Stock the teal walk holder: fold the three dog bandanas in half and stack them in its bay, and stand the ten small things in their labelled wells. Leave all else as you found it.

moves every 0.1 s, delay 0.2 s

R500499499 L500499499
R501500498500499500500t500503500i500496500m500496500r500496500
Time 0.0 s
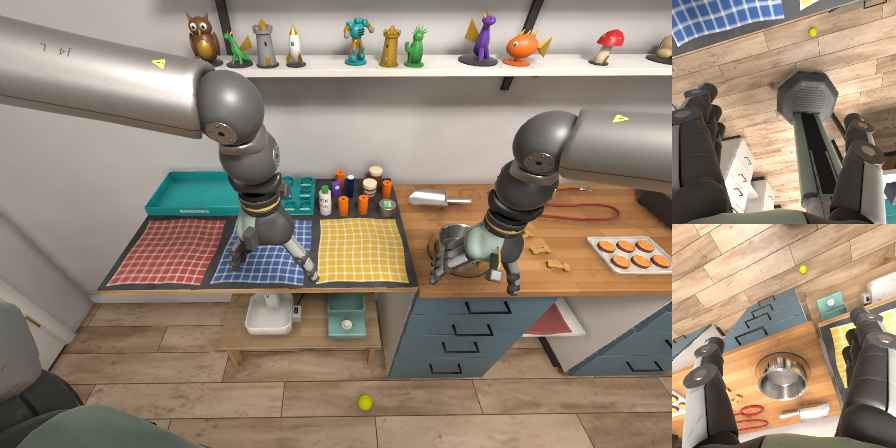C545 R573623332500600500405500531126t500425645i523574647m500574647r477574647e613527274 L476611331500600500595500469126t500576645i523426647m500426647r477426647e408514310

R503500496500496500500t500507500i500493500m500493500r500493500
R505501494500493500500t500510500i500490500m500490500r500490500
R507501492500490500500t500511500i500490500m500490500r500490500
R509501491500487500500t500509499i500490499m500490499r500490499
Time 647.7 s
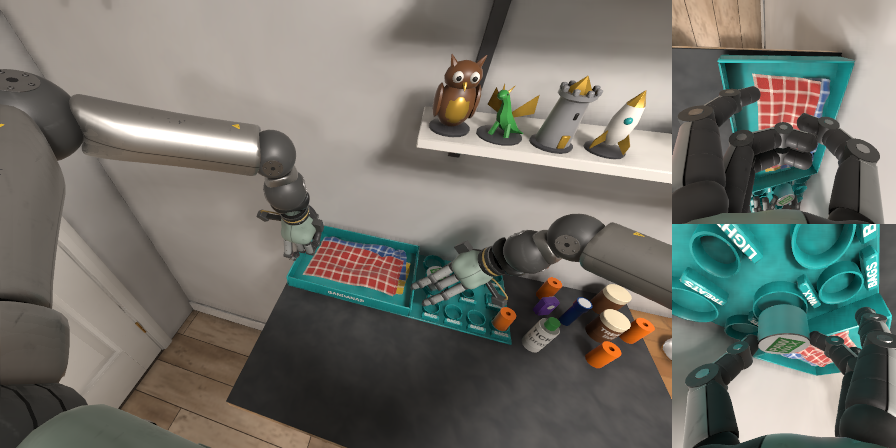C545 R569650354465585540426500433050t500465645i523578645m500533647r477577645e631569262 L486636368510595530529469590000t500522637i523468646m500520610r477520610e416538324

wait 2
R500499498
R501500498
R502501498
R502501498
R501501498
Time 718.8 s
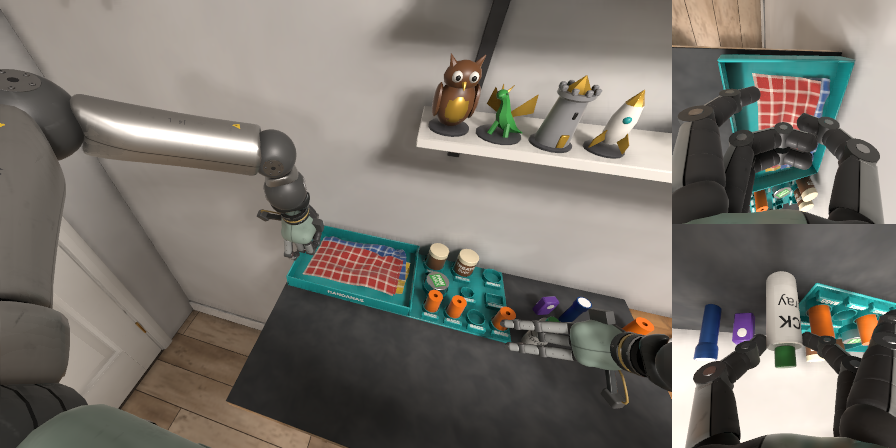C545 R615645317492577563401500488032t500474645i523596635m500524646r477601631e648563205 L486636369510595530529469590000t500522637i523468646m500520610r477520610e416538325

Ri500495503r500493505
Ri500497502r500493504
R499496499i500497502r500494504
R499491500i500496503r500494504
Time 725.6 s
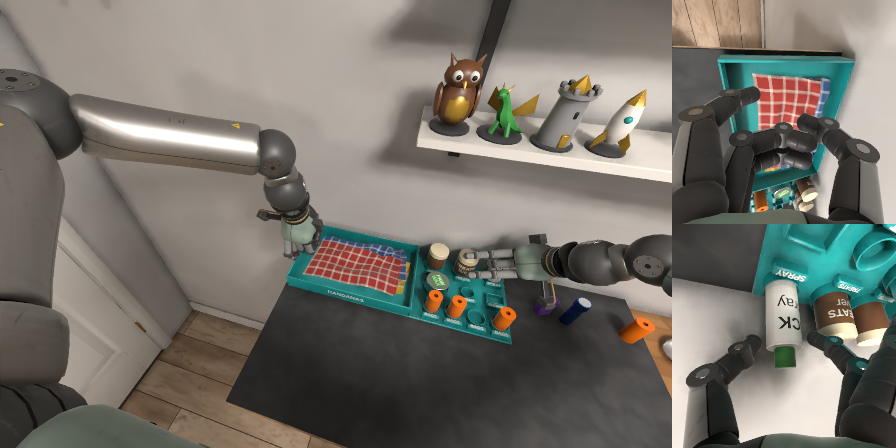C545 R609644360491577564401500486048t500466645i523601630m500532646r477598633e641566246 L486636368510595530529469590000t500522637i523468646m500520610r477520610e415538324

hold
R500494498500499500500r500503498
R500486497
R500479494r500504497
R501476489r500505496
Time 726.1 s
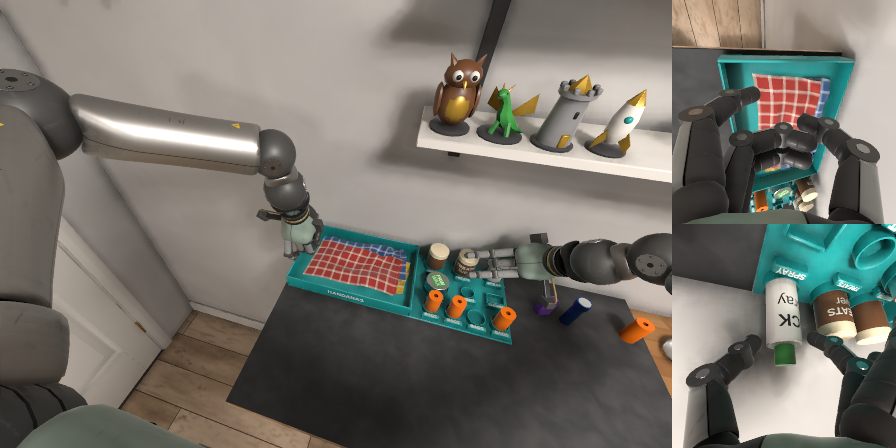C545 R609643360491577564401500486048t500466645i523602629m500532646r477596635e641566245 L486636368510595530529469590000t500522637i523468646m500520610r477520610e415538324

R505476479498498499500
R512479466497497499500
R519487463496497499500
R525495468496497500500
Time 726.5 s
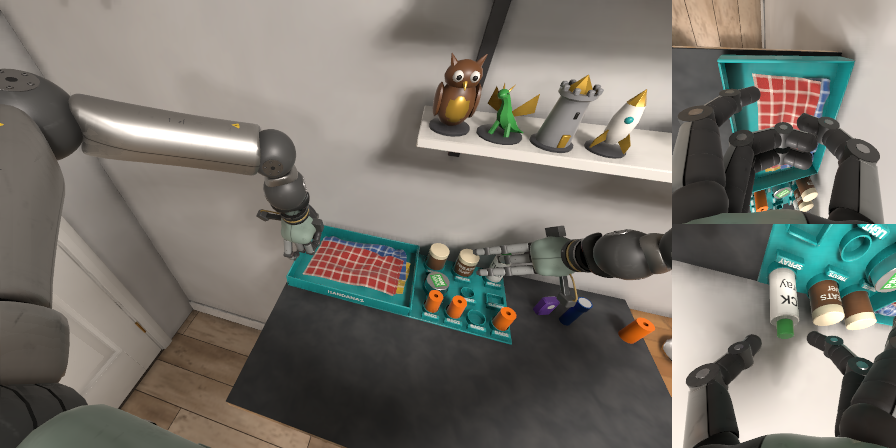C545 R611632353490578562401500483048t500466645i523603629m500532646r477602630e643562240 L486636368510595530529469590000t500522637i523468646m500520610r477520610e416538324

R530500473496497500500
R534502475496497499500
R537503476495497499500e503495484
R540503476495498499500e502495486
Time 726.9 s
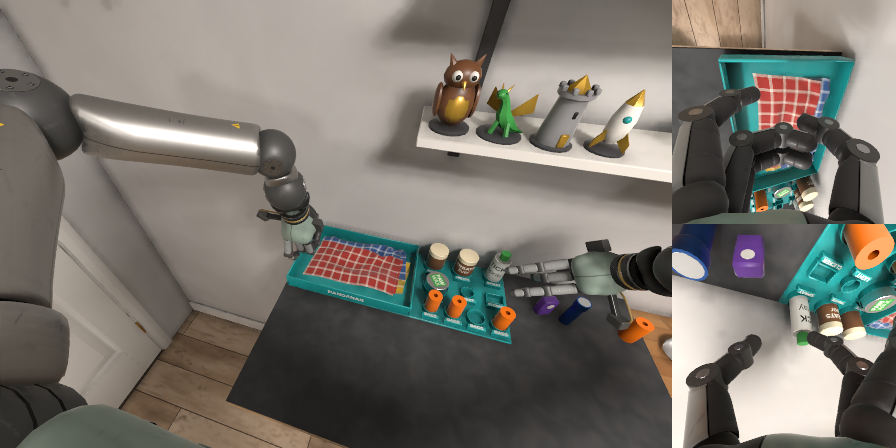C545 R623631340488581557402500479048t500466645i523603629m500532646r477603629e647559227 L486636369510595530529469590000t500522637i523468646m500520610r477520610e415538325

R540503479496498499500e502497490
R541504482496498499500
R541505485496498499500
R542505487496498498500
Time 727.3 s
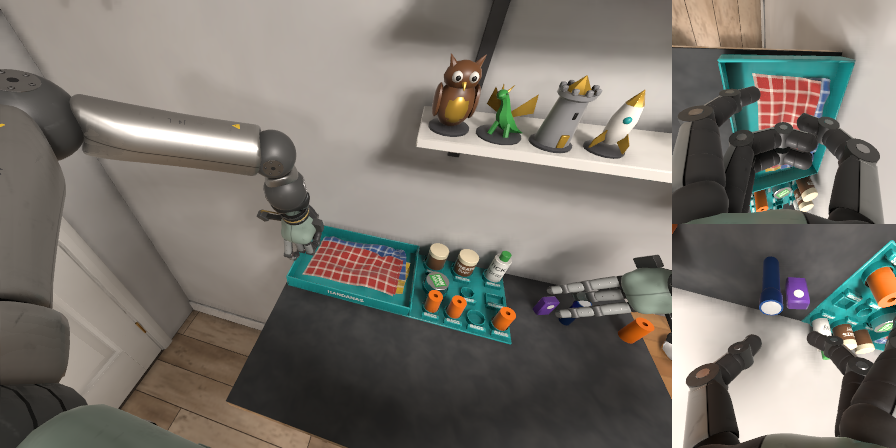C545 R640633330487585551403500475048t500466645i523603629m500532646r477603629e648558219 L486636368510595530529469590000t500522637i523468646m500520610r477520610e415538325

R542506488496498498500
R541507489497499499500
R535510490497499499500
R528512492
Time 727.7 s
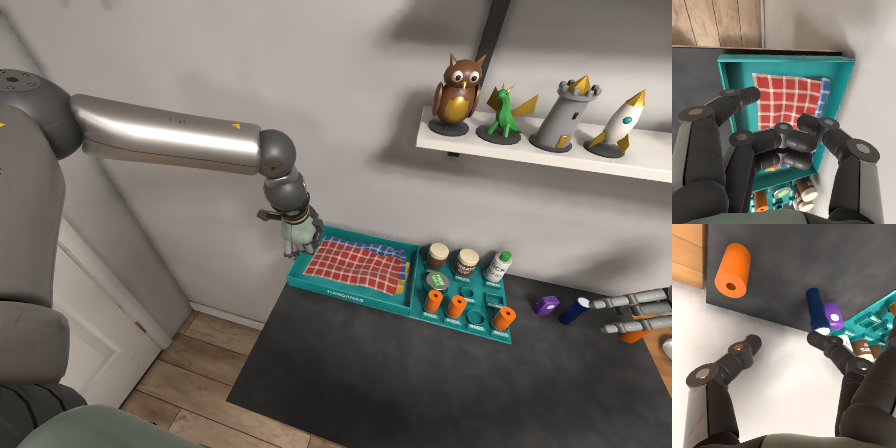C545 R659636324487588546404500472048t500466645i523603629m500532646r477603629e648558220 L486636368510595530529469590000t500522637i523468646m500520610r477520610e415538325

R519513494498500499500
R512512496498500499500
R506507498
R501502499
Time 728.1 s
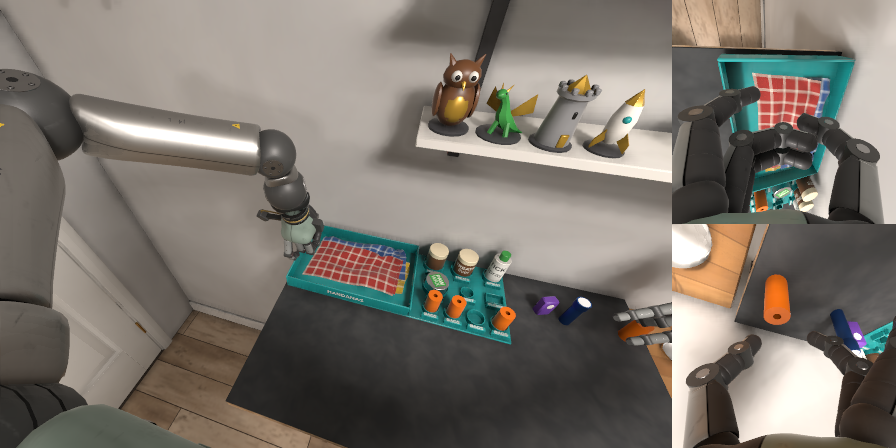C545 R671642321487590543404499472048t500466645i523603629m500532646r477603629e647559224 L486636368510595530529469590000t500522637i523468646m500520610r477520610e415538325

hold
hold
R499500499
R498502499
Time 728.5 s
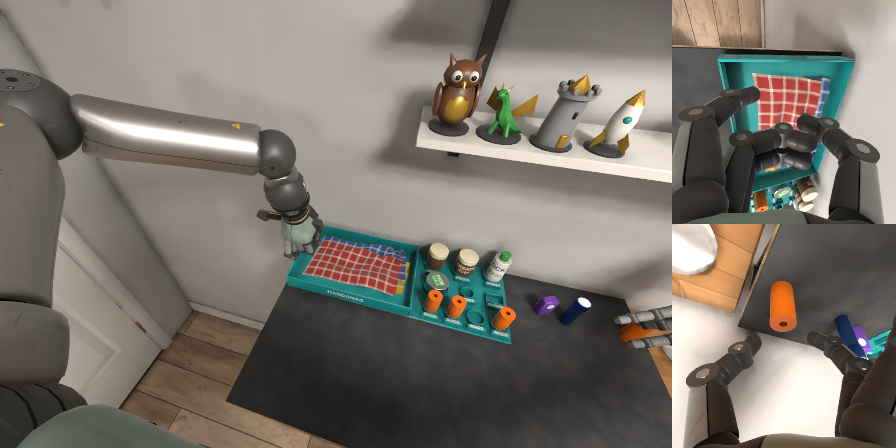C545 R672643321487590542404500471048t500466645i523603629m500532646r477603629e647560226 L486636368510595530529469590000t500522637i523468646m500520610r477520610e415538325

R498505500
R499506500500501499500
R499508499
R498509499
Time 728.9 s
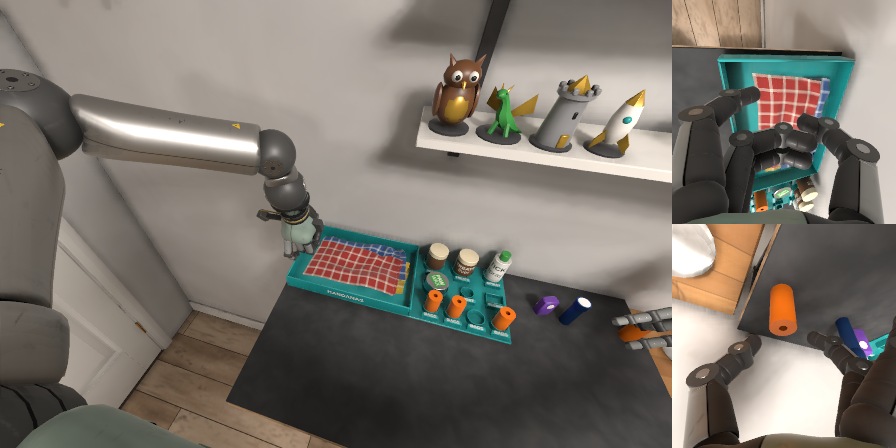C545 R672645321487590542404500472048t500466645i523603629m500532646r477603629e647560226 L486636368510595530529469590000t500522637i523468646m500520610r477520610e415538325

R498509499
R498507499
R499505499
R499503500
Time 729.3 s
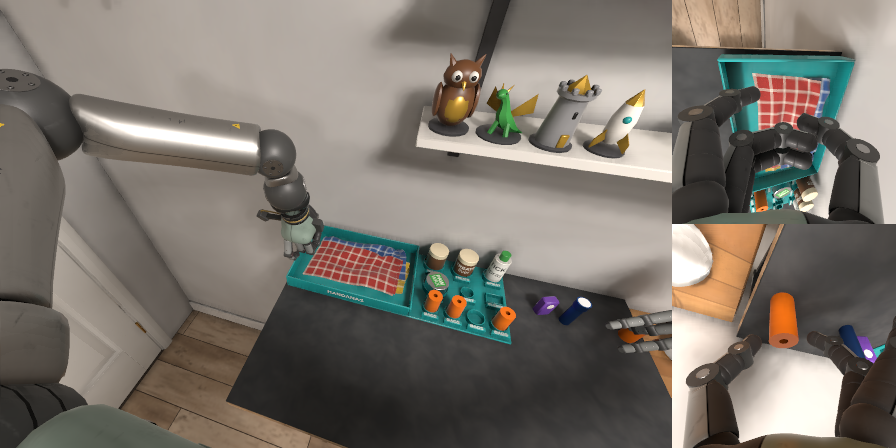C545 R672650321488590542404500472048t500466645i523603629m500532646r477603629e647562226 L486636368510595530529469590000t500522637i523468646m500520610r477520610e415538325

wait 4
Rt500501500m500499500
Rt500505500m500495500
hold
Rt500505500
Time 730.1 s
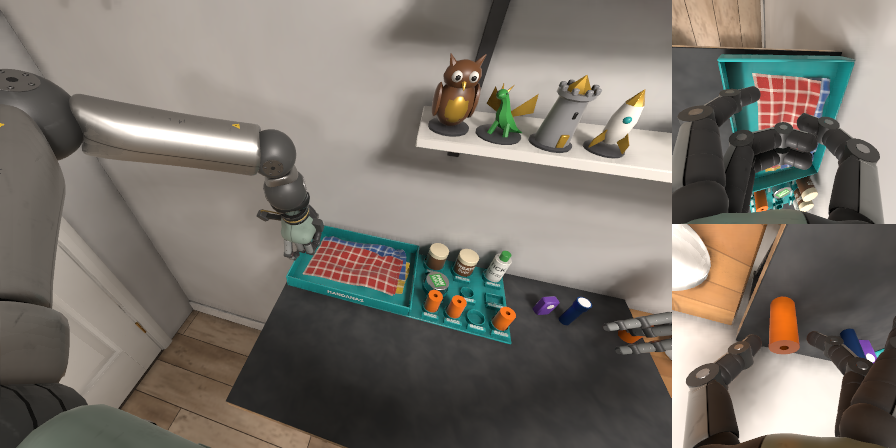C545 R672651321488590542404500472047t500467645i523603629m500532646r477603629e647563227 L486636368510595530529469590000t500522637i523468646m500520610r477520610e415538325

Rt500505500m500496500
Rt500505500m500496500
Rt500505500m500496500
Rt500505500m500496500
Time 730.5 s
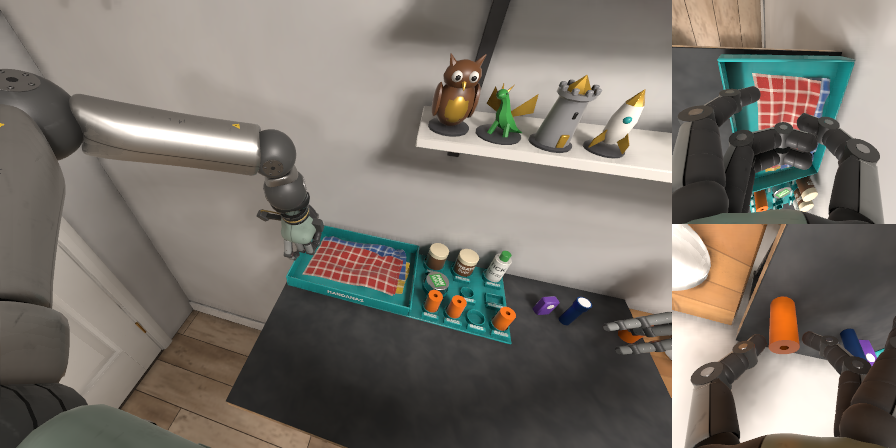C545 R672651321488590542404500472036t500472645i523603629m500527646r477603629e647563227 L486636368510595530529469590000t500522637i523468646m500520610r477520610e415538325

Rt500505500m500496500
Rt500502500m500496500
Rt500502499i500499501m500496499r500499501
Rt500505498i500495504m500491497r500497503
Rt500508497i500494505m500487495r500494505
Ri500494505m500488496r500493506
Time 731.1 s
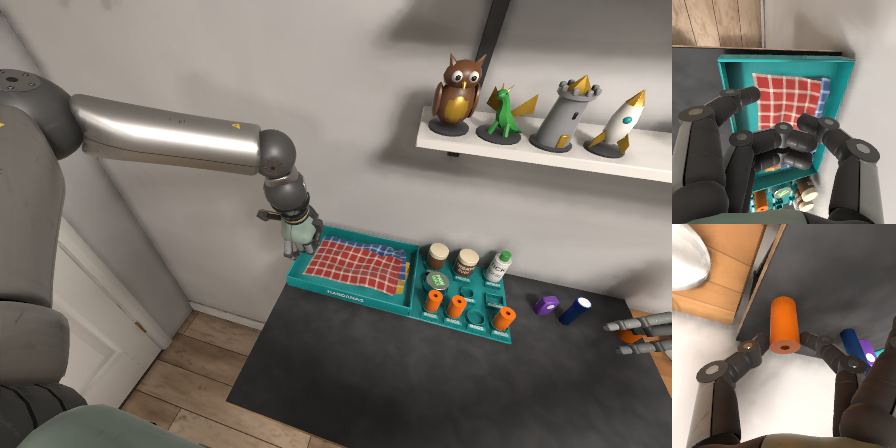C545 R672651321488590542404500472029t500476645i523602629m500523647r477603629e647563227 L486636368510595530529469590000t500522637i523468646m500520610r477520610e415538325

Rt500509498i500494505m500488497r500493505
Ri500494505r500494505
Rt500508498i500493505r500493505
R498497499i500493504m500487496r500493504
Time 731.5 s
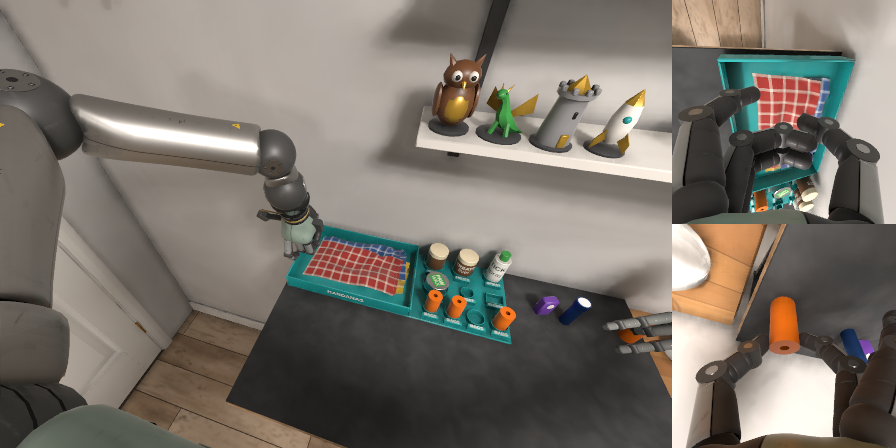C545 R672651321488590542404500472027t500477644i523596635m500522646r477596635e647563227 L486636368510595530529469590000t500522637i523468646m500520610r477520610e415538325

R498492497i500494504
R497486496i500493504r500495503e502493498
R494483493500499500500i500493504r500493504e502491494
R489481491500498501500i500496502
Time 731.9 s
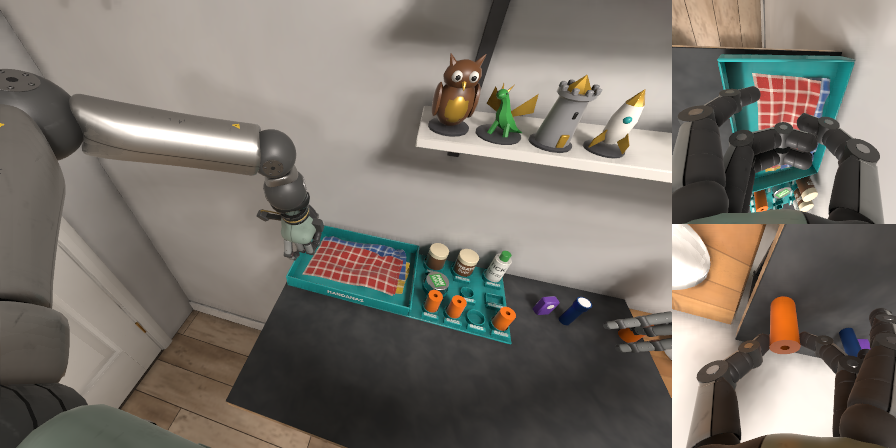C545 R672650321488590542404500472027t500478645i523588640m500522646r477587641e647562226 L486636368510595530529469590000t500522637i523468646m500520610r477520610e415538325

R480484489500497501500i500497502r500496502
R472487489500495500500i500497501r500498501
R464490488500494500500
R459491490500494500500
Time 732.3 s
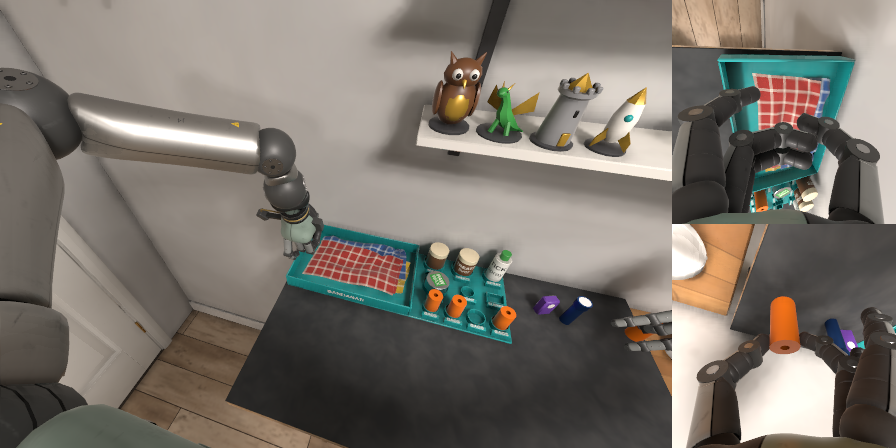C545 R667642318486590542405500470027t500478645i523582643m500522646r477581644e648558220 L486636368510595530529469590000t500522637i523468646m500520610r477520610e415538325

R455492491500494500500i500498501r500499500
R455494492500495500500
R457495493500494501500
R459495495500493501500r500498501
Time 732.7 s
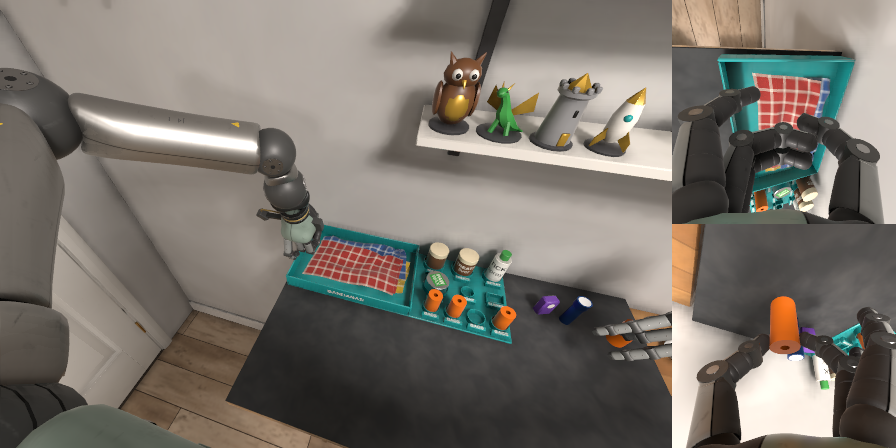C545 R650639314483590541408500461027t500478645i523579645m500522646r477580644e648558212 L486636369510595530529469590000t500522637i523468646m500520610r477520610e415538325

R460496496499493500500
R460496496500493500500
R459496497500493501500e499496506
R459497498500493500500
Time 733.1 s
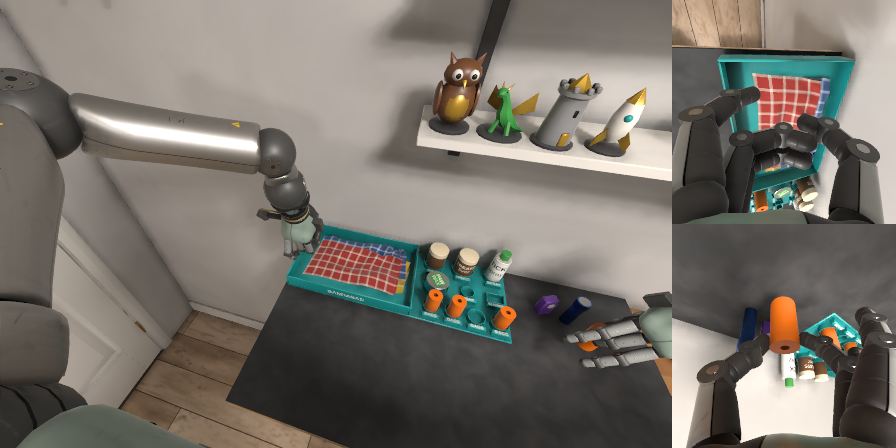C545 R632637311479590538412500453027t500478645i523578645m500522646r477578645e648558210 L486636369510595530529469590000t500522637i523468646m500520610r477520610e415538325

R459497501500493500500
R460498502500493501500
R462498504500493500500
R463499507500493500500
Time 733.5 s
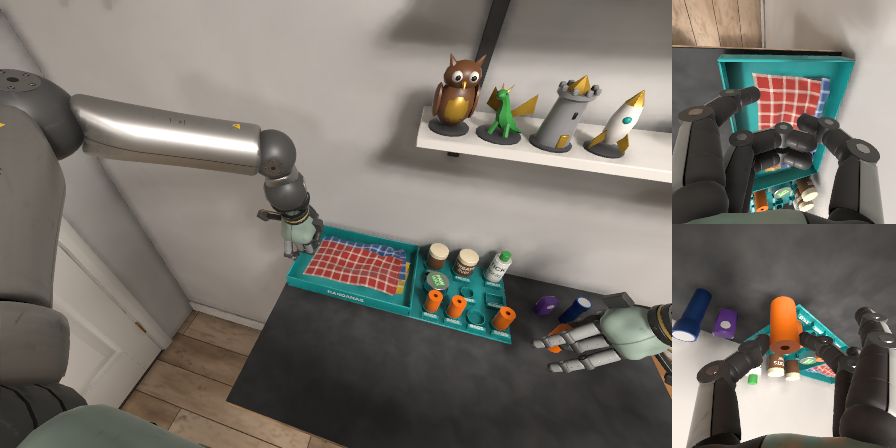C545 R616637311476590537417500445027t500478645i523578645m500522646r477578645e648558214 L486636369510595530529469590000t500522637i523468646m500520610r477520610e415538325

R461500513500493500500
R460502518500494500500e494499539
R466505520500494501500
R476507521500495501500
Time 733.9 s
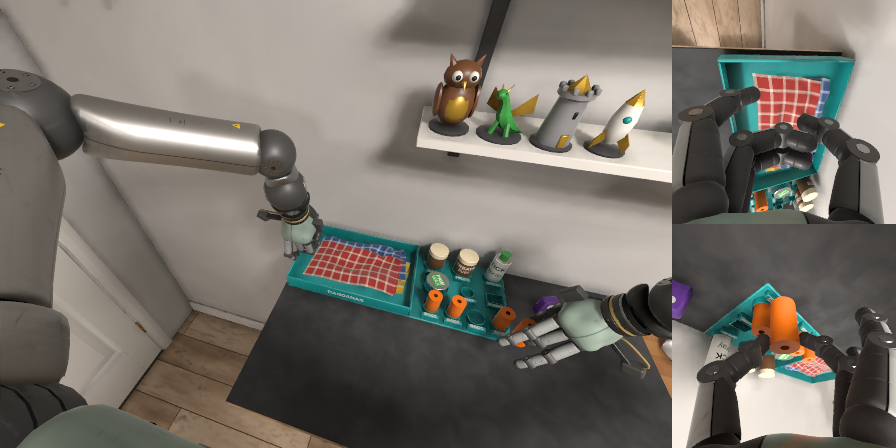C545 R598637315472590533424500435027t500478645i523578645m500522646r477578645e647558224 L486636369510595530529469590000t500522637i523468646m500520610r477520610e415538325

R488510521500497500500
R498510521501498500500
R503509519
R504507513500499500500
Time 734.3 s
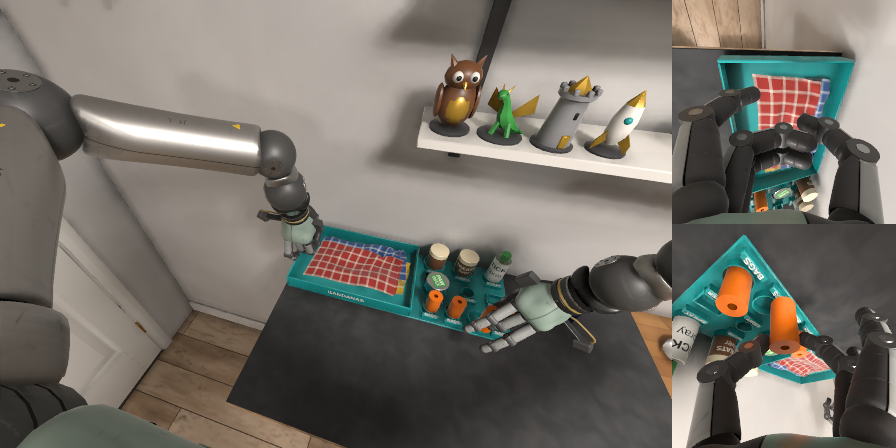C545 R587641324469590531428499430027t500478645i523578645m500522646r477578645e644559238 L487637368510595530529469590000t500522637i523468646m500520610r477520610e416538325

R502503507
hold
hold
hold
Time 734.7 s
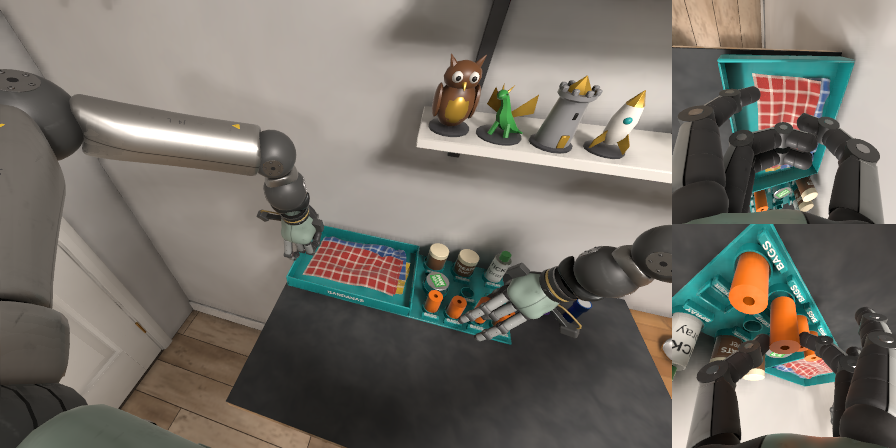C545 R588644330468590530430499429027t500478645i523578645m500522646r477578645e642561243 L486636368510595530529469590000t500522637i523468646m500520610r477520610e415538325

hold
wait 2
R501499499
hold
hold
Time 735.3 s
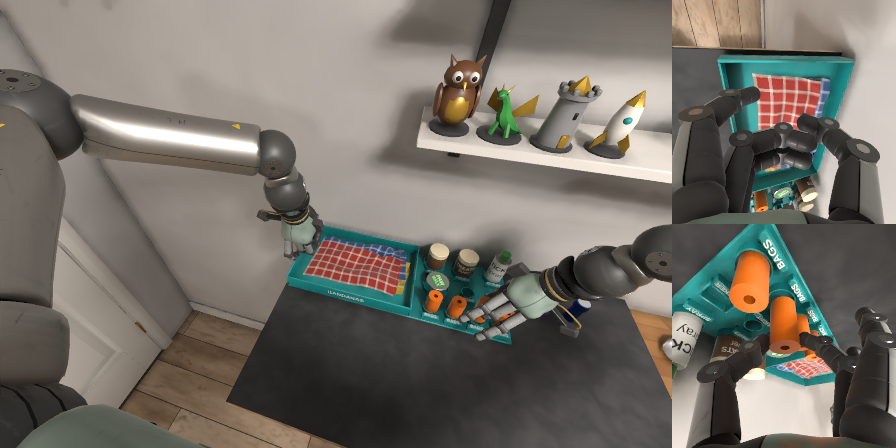C545 R588644331468590530430499429027t500478645i523578645m500522646r477578645e642561243 L486636368510595530529469590000t500522637i523468646m500520610r477520610e416538325

R499499499
R499500499
R499501499
R499502500
R500503500
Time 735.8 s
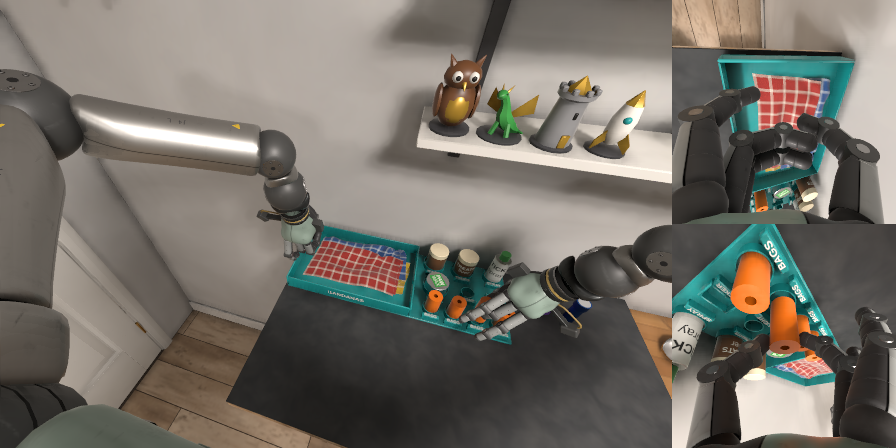C545 R588644331468590530430499429027t500478645i523578645m500522646r477578645e642561243 L486636368510595530529469590000t500522637i523468646m500520610r477520610e416538325

R500504500
R500504499
R499504499
R499504499
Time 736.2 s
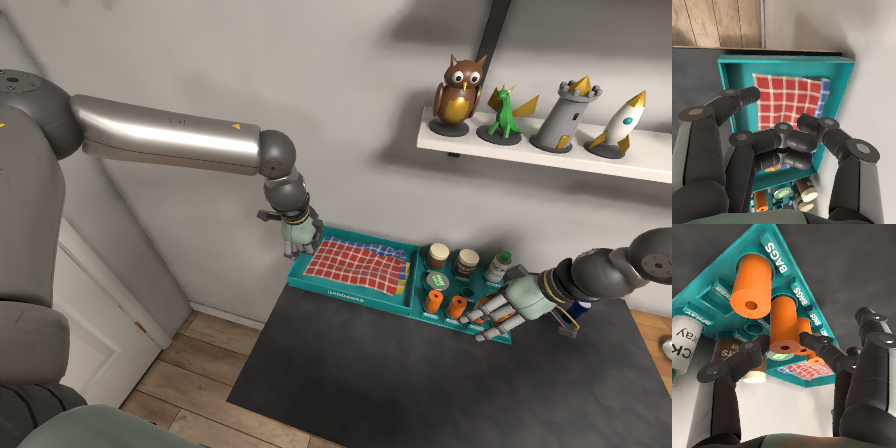C545 R588646331468590530430499429027t500478645i523578645m500522646r477578645e642561244 L486636368510595530529469590000t500522637i523468646m500520610r477520610e416538325

R499504498
R500504498
R500504499
R500503499
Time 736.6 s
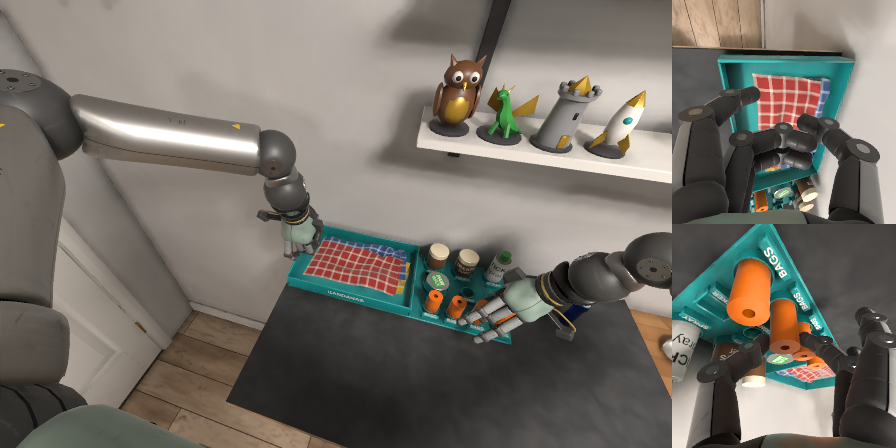C545 R588648331468590530430499429027t500478645i523578645m500522646r477578645e642562244 L486636368510595530529469590000t500522637i523468646m500520610r477520610e416538325

R499501499
R499501499
hold
R500501499
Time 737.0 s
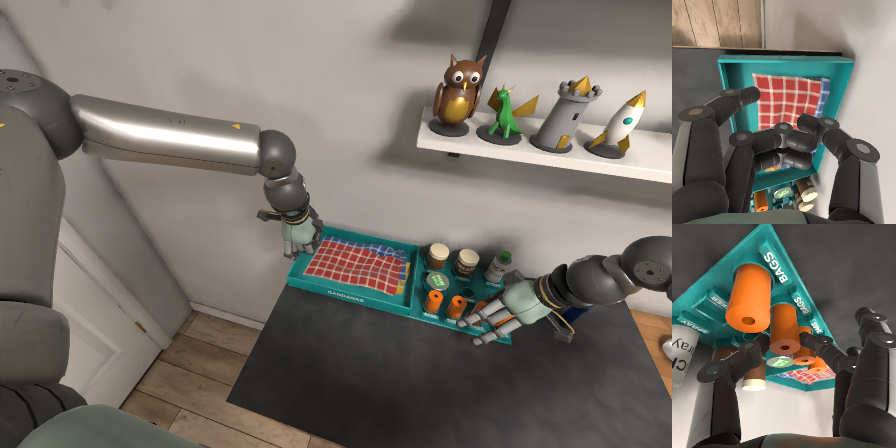C545 R588650331468590530430499429027t500478645i523578645m500522646r477578645e642563244 L486636368510595530529469590000t500522637i523468646m500520610r477520610e416538325

hold
R500501499
R500502499
R500499499
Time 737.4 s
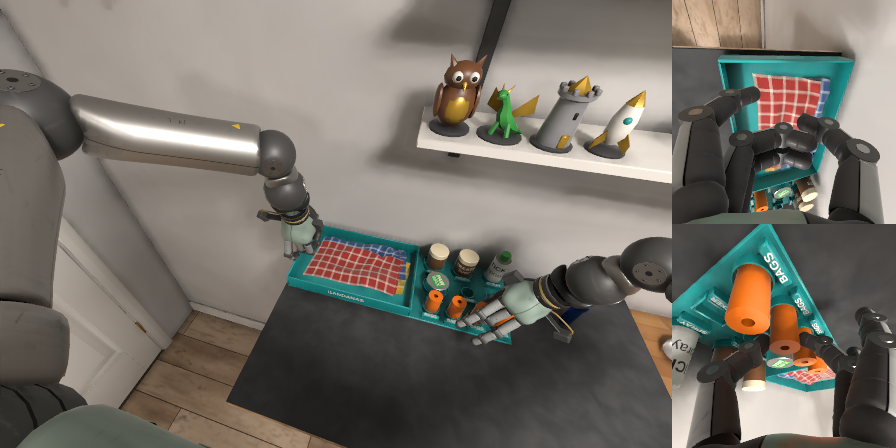C545 R588650331468590531430499429027t500478645i523578645m500522646r477578645e642563244 L486636368510595530529469590000t500522637i523468646m500520610r477520610e416538325

hold
hold
hold
hold
hold
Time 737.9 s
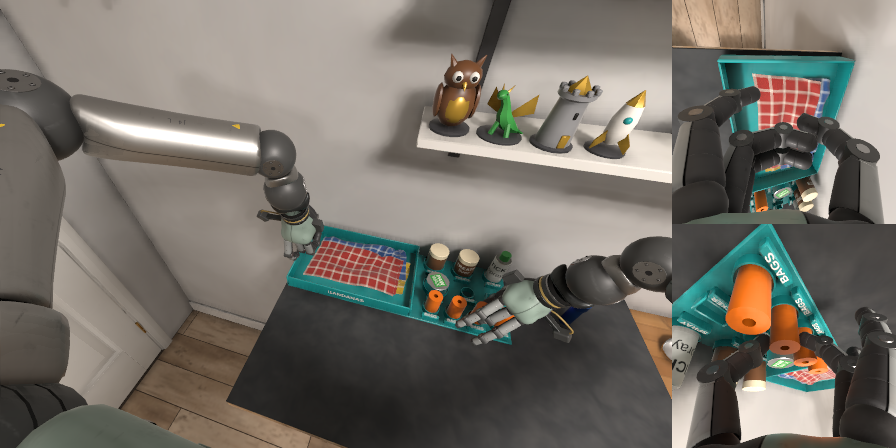C545 R588650331468590530430499429027t500478645i523578645m500522646r477578645e642563244 L486636368510595530529469590000t500522637i523468646m500520610r477520610e416538325

Rt500507498m500489497
Rt500503499m500495499
Rt500499500m500501500
hold
Rt500499500
Rt500499500m500501500
Rt500497500m500502500
Rt500492500i500506497m500506500r500506497
R499499499t500493500i500514492r500514492
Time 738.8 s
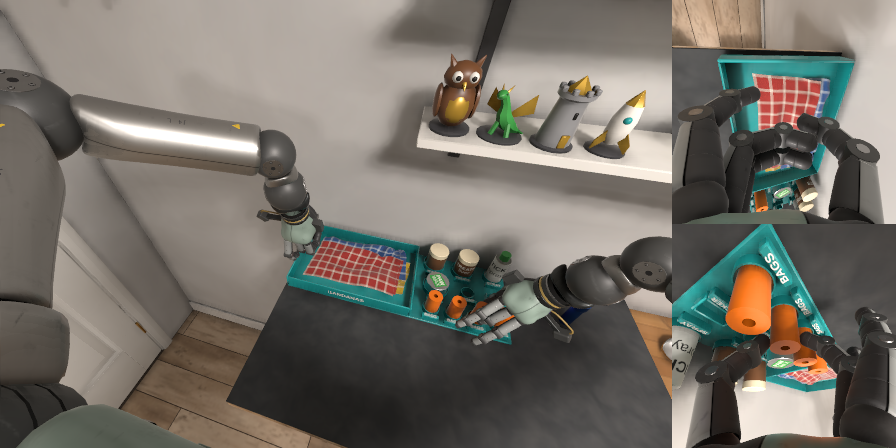C545 R588650331468590530430499429030t500476645i523578645m500524647r477578645e642563244 L486636368510595530529469590000t500522637i523468646m500520610r477520610e416538325

Rt500495500i500519488m500503500r500519488
Ri500517489m500501500r500515490
Ri500512492r500511492
Ri500507494r500507495
